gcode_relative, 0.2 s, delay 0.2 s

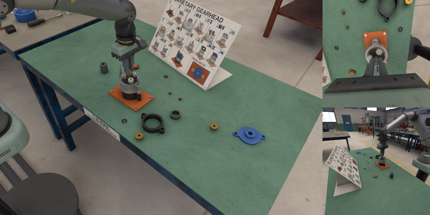R 519 -229 959, 0 0 -100, -100 1 0, 13. Base. Camera 13 -798 1509, 55 44 -71, 64 -77 3

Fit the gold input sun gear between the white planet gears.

G91 G1 X-0.2 Y-0.2 Z-1.7 A0.0 B0.0 C0.0 S0.0
